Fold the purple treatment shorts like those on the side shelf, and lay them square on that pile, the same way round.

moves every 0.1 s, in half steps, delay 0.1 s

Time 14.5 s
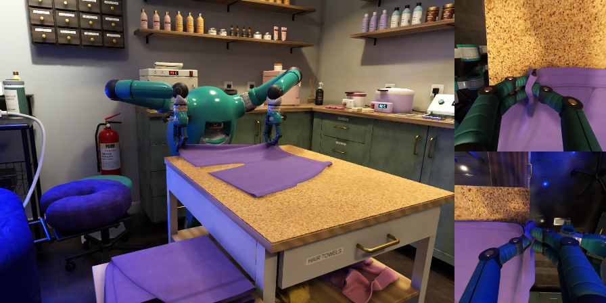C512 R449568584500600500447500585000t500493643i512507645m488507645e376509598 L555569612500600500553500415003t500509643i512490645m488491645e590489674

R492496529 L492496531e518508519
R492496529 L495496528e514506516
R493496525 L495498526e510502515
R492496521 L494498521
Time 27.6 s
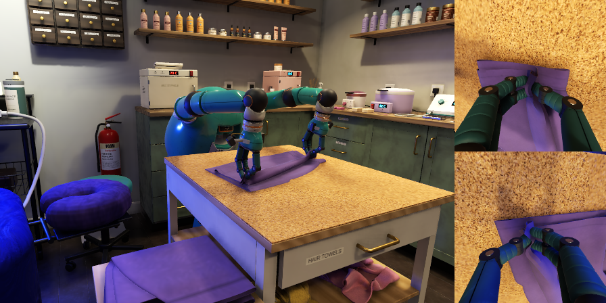C512 R516570480493599512448486584000t500493643i512508645m488507645e473519531 L589569562486597522551526418002t500509643i512489645m488491645e578515621

hold
R499498502 L500498500
R496484509498500499500 L499492504498500499500
R490466516496500499500 L496484507
R483452525495500497500 L493476511496500499500t500482491
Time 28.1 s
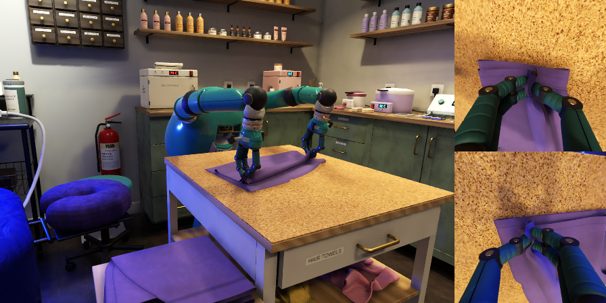C512 R516568482493599511448487584000t500493643i512508645m488507645e470518530 L589568562487597521551525418002t500509643i512489645m488491645e579514622

R482446528493500496500 L493474513
R481440532493500496500e439462504 L493470513497500497500
R480434536493500494500 L492470514497500497500
R479430540493500494500 L492468516497502497500m500514494
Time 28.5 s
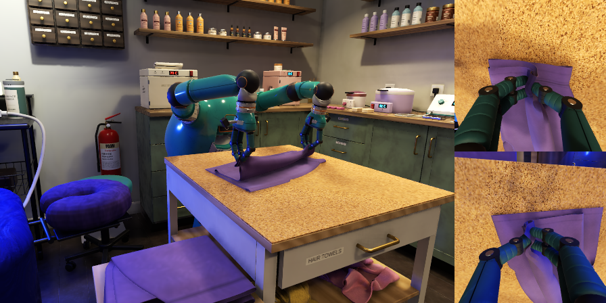C512 R512556488496600505447494585000t500493643i512508645m488507645e458511530 L587563565488597519552522417002t500509643i512489646m488491645e584509627

R477426541491500494500 L491466518496502499500
R474430545489500493500 L488470522496500499500i500516493
R470432552489500493500 L485472525495498497500
R467434555487500493500 L483472526495500497500
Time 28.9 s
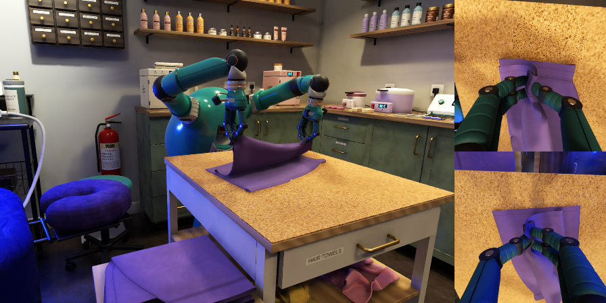C512 R506539499502600496447504585000t500493643i512508645m488507645e441504533 L584555569491598515552518417002t500509644i512489645m488491645e589501635

R465434555487500493500 L485472527495500497500
R465438555487500493500 L485474527494500498500
R467442553487500493500 L485476527496500499500e510470532
R467450555488500491500 L485480527497500497500e509472529
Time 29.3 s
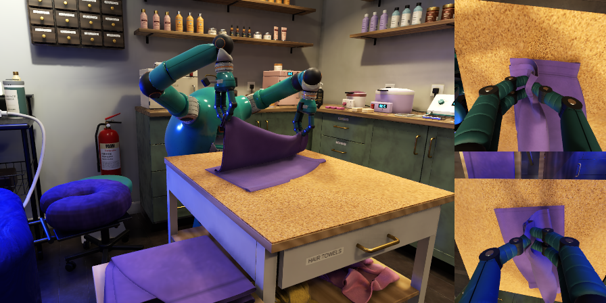C512 R498525510508599486448517584000t500493643i512508645m488507645e429502537 L581550575493599512552514416002t500509644i512490645m488491645e593495643

R464458557486500490500 L483482526497500497500
R465466555486500490500 L485484525497500497500
R468470551487500493500 L486488523496500499500
R472476544489500493500 L489490520496500499500
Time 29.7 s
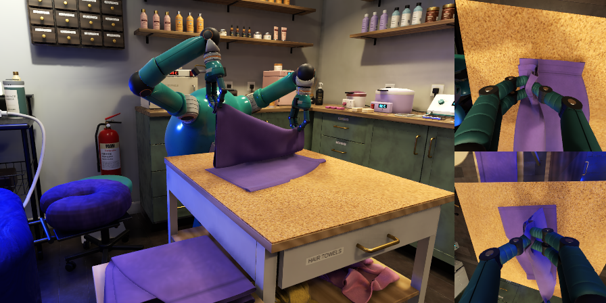C512 R492518521515596476449528581000t500493643i512508645m488507645e421501540 L578547580495599509552510415002t500509644i512490645m488491645e594491647

R476480535491500494500 L492490516
R484488521 L495494511
L497498503500500500500
R501500498500500500500
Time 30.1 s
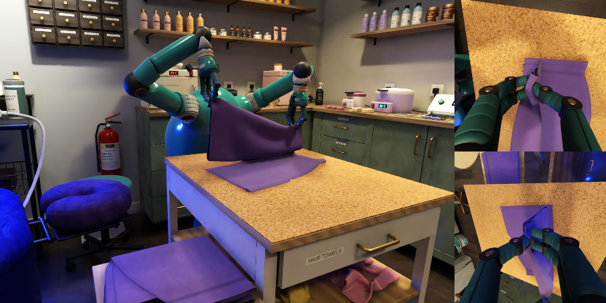C512 R487514527518594471450534580000t500493643i512507645m488507645e415502542 L576545583495600507553509415002t500509644i512490645m488491645e596489651

hold
R500500500
hold
L502502501
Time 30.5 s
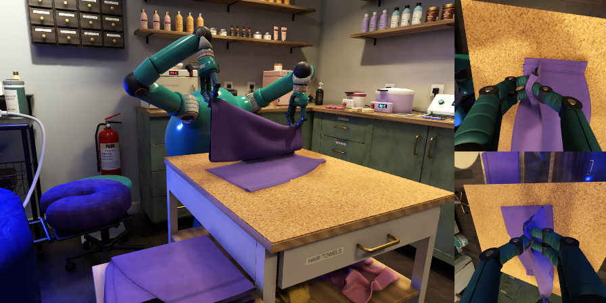C512 R488515527518594471450534580000t500493643i512507645m488507645e415502542 L576545583495600507552509415002t500509644i512490645m488491645e596489651

hold
hold
hold
hold
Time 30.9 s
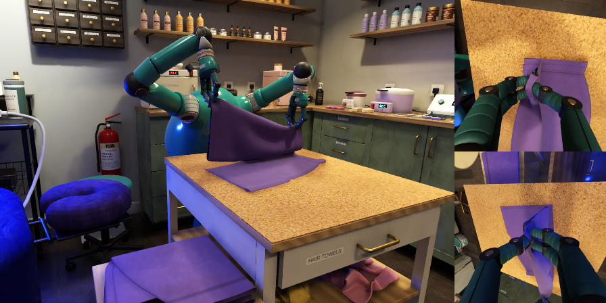C512 R488515527518594471450534580000t500493643i512507645m488507645e416502542 L576545583495600507552509415002t500509644i512490645m488491645e596489651

hold
hold
hold
hold
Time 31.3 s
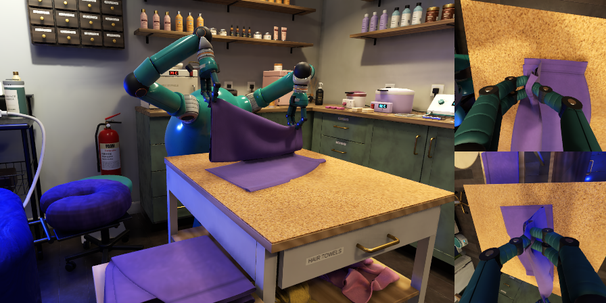C512 R488515527518594471450534580000t500493643i512507645m488507645e416502542 L576545583495600507552509415002t500509644i512490645m488491645e596489651

hold
hold
hold
hold
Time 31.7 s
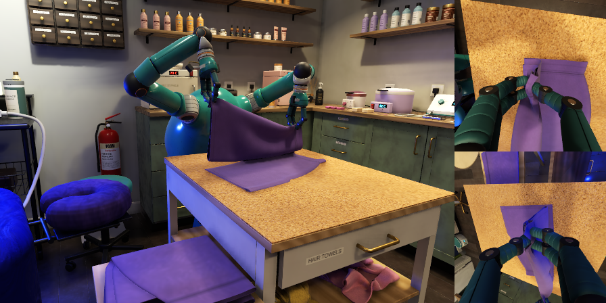C512 R488515527518594471450534580000t500493643i512507645m488507645e416502542 L576545583495600507552509415002t500509644i512490645m488491645e596489651

hold
hold
hold
hold
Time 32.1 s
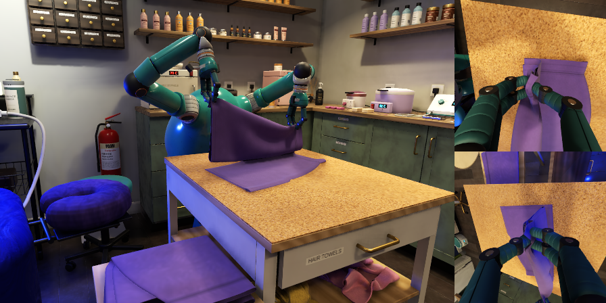C512 R488515527518594471450534580000t500493643i512507645m488507645e416502542 L576545583495600507552509415002t500509644i512490645m488491645e596489651

R494496509498500499500 L496498509499500498500
R489492518496500499500 L489494520497500497500
R485490525495500497500 L485492527495500497500
R482490528495500495500 L484492529495500497500
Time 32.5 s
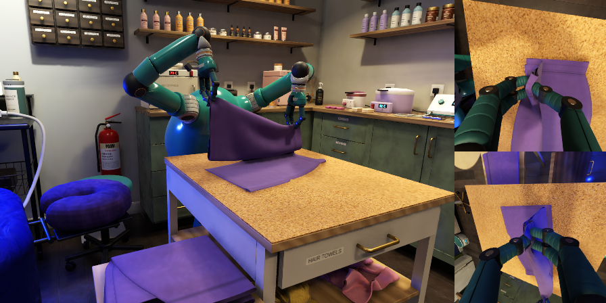C512 R486513530519593469451537579000t500493643i512507645m488507645e414502543 L574544586497600505553506415002t500509644i512490645m488491645e597488655

R482492530495500497500 L484490529495500497500
R482492528495500497500 L482492528495500497500t500481490
R485490525495500497500 L485494527495500497500e511500521
R486492521497500497500 L488494522m500514494e512508516
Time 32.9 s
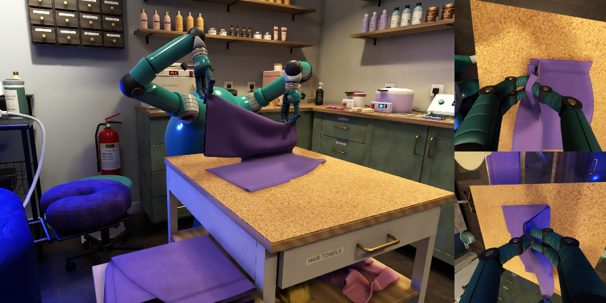C512 R482512535522591465452541577000t500493643i512507645m488507645e411503545 L571543591500600501553501415002t500509644i512490645m488491645e598486659

R493496513 L494496513498500499500
hold
L500500500
hold
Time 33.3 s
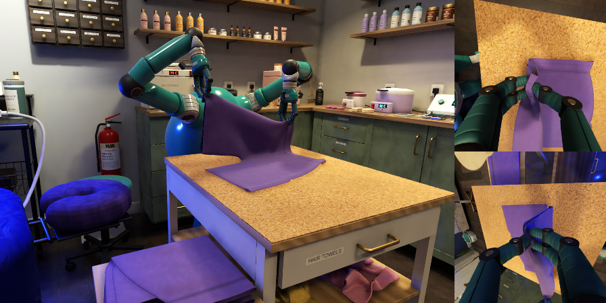C512 R481511537522591464452542577000t500493643i512507645m488507645e410503545 L569542593500600500553500415002t500509644i512490645m488491645e600487662

hold
hold
hold
hold
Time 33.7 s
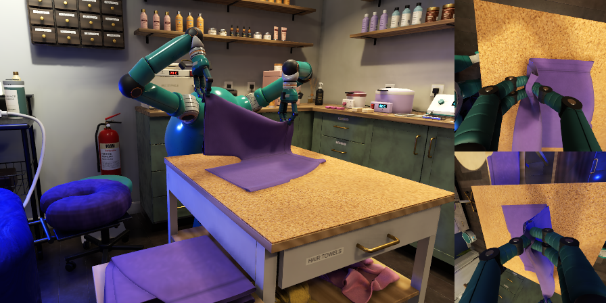C512 R481511537522591464452542577000t500493643i512507645m488507645e410503545 L569542593500600500553500415002t500509644i512490645m488491645e600487662

hold
hold
hold
hold
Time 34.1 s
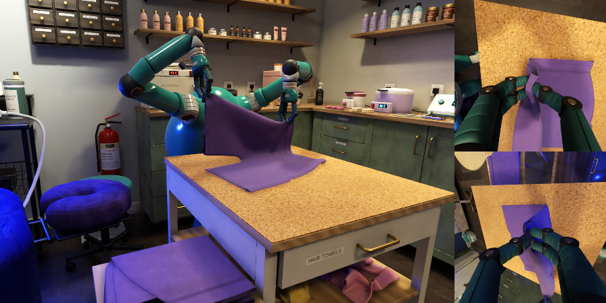C512 R481511537522591464452542577000t500493643i512507645m488507645e410503545 L569542593500600500553500415002t500509644i512490645m488491645e600487662

hold
hold
hold
hold
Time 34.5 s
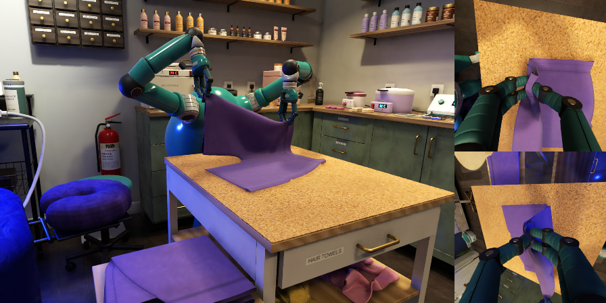C512 R481511537522591464452542577000t500493643i512507645m488507645e410503545 L569542593500600500553500415002t500509644i512490645m488491645e600487661

hold
hold
hold
hold
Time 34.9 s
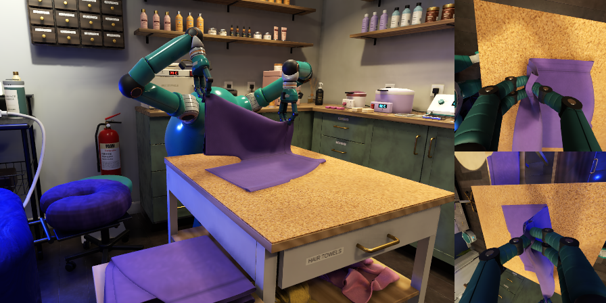C512 R481511537522591464452542577000t500493643i512507645m488507645e410503545 L569542593500600500553500415002t500509644i512490645m488491645e600487662

R502510494 L503504495502500501500
R506518487503500503500 L507508489
R509524482505500503500 L507512487503500503500
R511528480505500503500 L510512486503500503500
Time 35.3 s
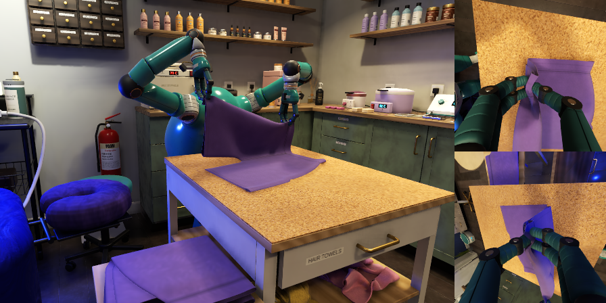C512 R482514535521592466451540578000t500493643i512507645m488507645e410504545 L570543592499600501553502415002t500509644i512490645m488491645e600488660

R511530480505500503500 L510514484503500503500
R512532478505500503500 L511514482504500501500
R515534475507500504500 L511516482506500502500
R516536471509500504500 L511516480503500503500
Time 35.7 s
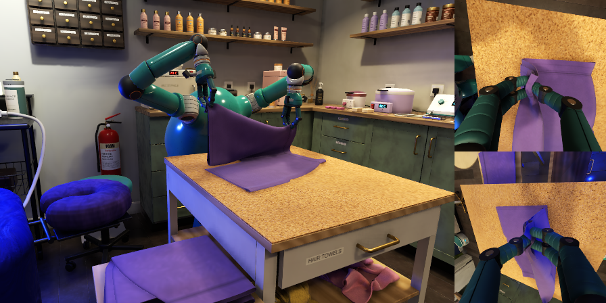C512 R485522530518594471450534580000t500493643i512507645m488507645e410505544 L573547588497600505553506415002t500509644i512490645m488491645e599490656

R518536470511500505500 L511516480503500503500m500515493
R521534466511500507500 L513518481505500503500
R522534464511500507500 L514518479505500503500
R520536462513500507500 L514518477505500503500
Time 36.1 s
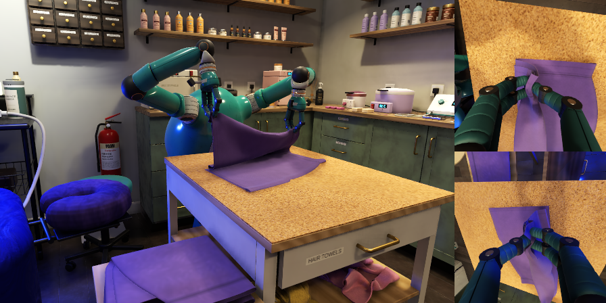C512 R489528524514596478449526582000t500493643i512507645m488507645e413505543 L575550584495600508552510415002t500509644i512490645m488491645e599493652

R522538462513500507500 L512518476506500502500
R522538462513500507500 L512518478506500502500
R522538462511500507500 L514520479503500503500
R522538462511500507500 L514520479503500503500
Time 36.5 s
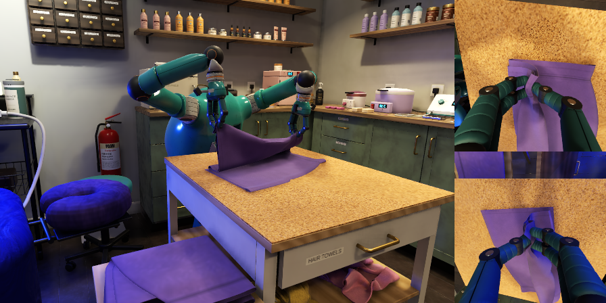C512 R494538515507599488448514584000t500493643i512507645m488507645e421506538 L578555579492599513552515416002t500509644i512490645m488491645e597498645

R522540462509500506500 L514520479
R522542462509500506500 L512520478504500501500
R522542464509500506500 L513518481503500503500
R522540464509500504500e537504487 L511518480503500503500
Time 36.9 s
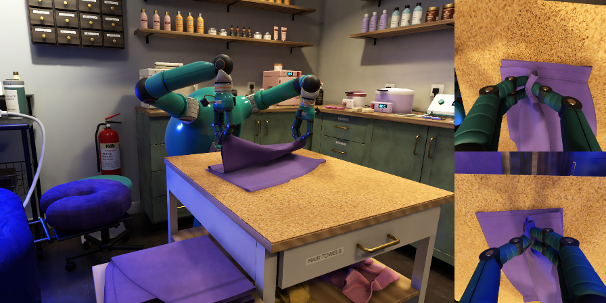C512 R499546508503600495447505585000t500493643i512508645m488507645e428507535 L581558575491598515552518416002t500509644i512490645m488491645e595501641

R520538464509500504500 L511518480504500501500
R520538464509500504500 L511518480504500501500
R519538466507500506500 L513518481
R521538466507500506500 L513518483503500503500
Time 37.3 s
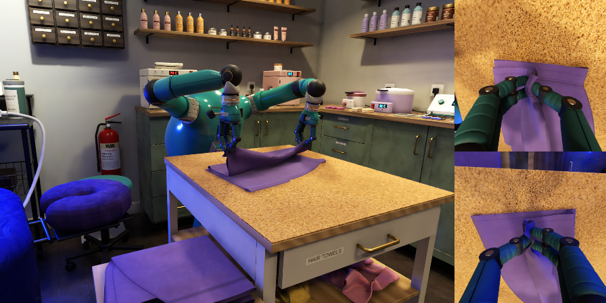C512 R503556500498600503447496585000t500493643i512508645m488507645e439510531 L584563570489598518551521417002t500509644i512490645m488491645e591506635

R521536468507500504500 L511516482
R518534470507500504500 L509516482504500501500
R516530471507500504500 L510516484
R515530473507500506500 L510514486502500501500
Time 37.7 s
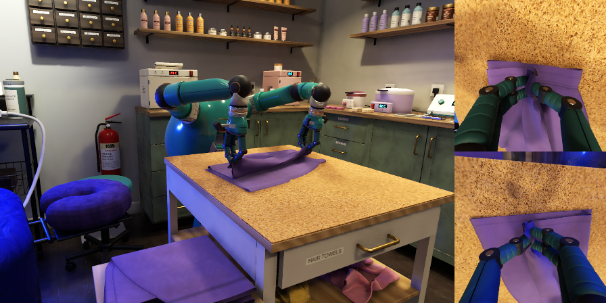C512 R507562494495600509447490584000t500493643i512508645m488507645e447512530 L586566567488597520551524417002t500509644i512490646m488491645e588509630

R515528475505500505500 L509512488501500502500
R514526477505500503500 L507512487501500502500
R512522478505500503500 L507512489502500501500
R508520484503500503500 L504510491502500501500
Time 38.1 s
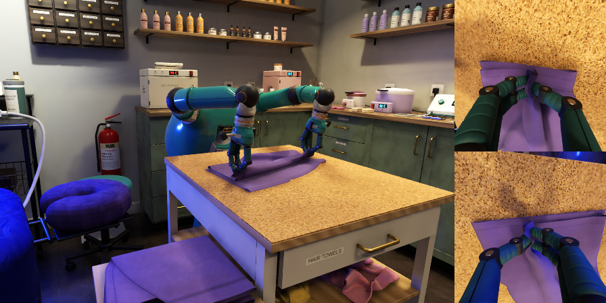C512 R511569489491599514448483584000t500493643i512508645m488507645e459516529 L588569564486597522551526418002t500509644i512490646m488491645e583514625

R504512491 L503506495
hold
hold
hold
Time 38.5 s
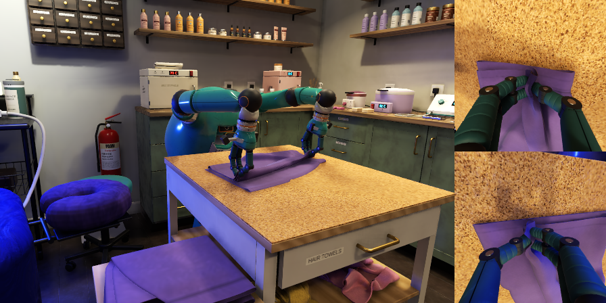C512 R511570487491598515448483583000t500493643i512508645m488507645e461517529 L588570564486597522551526418002t500509644i512490646m488491645e582515624

R501500498
hold
R501500498
R498500493 L502500499
R497502489 L503502497
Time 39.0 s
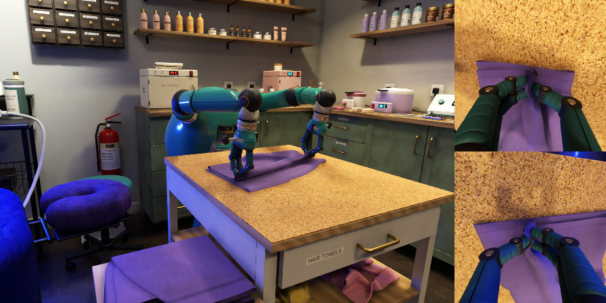C512 R511570487491598514448483583000t500493643i512508645m488507645e462517529 L588570564486597522551526418002t500509644i512490646m488491645e582515624

R495502488500502500500 L503504497
R495504488 L505502497
R495502488 L505502497501500498500
R496502491
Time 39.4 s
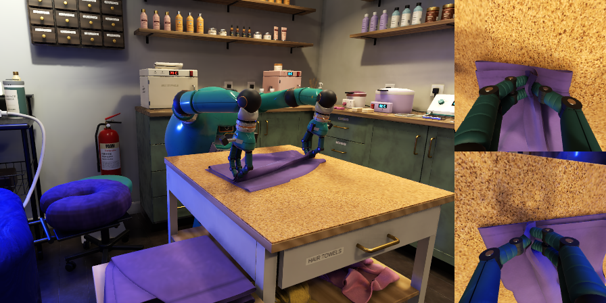C512 R511571485491598515448483584000t500493643i512507645m488507645e464518529 L589570563486597522551526418002t500509644i512489646m488491645e580516622

hold
hold
R499500498
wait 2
R499500496497500497500t500514493i500487494m500488495 L504500499497498497500t500483491i500514494m500513494
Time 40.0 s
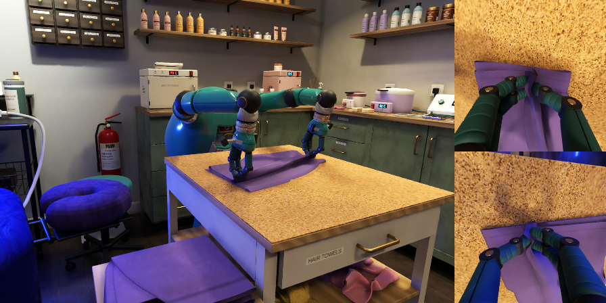C512 R511571484491598515448483584000t500493643i512507645m488507645e464518529 L589570562487597522551526418002t500509644i512489646m488491645e580516622

R500500494493500496500t500505498i500495498m500496498 L505500497493498496500t500493496i500506497m500505497
R500498494491502496500t500493502i500506501m500506501 L504498499491500496500t500505501i500497500m500495501
R502498494491502496500t500491502i500508501m500507501 L505498497489500493500t500508502i500494501m500493502
R502498494491500496500t500486502i500512501m500511501 L505498497489500493500t500512502i500491501m500489502
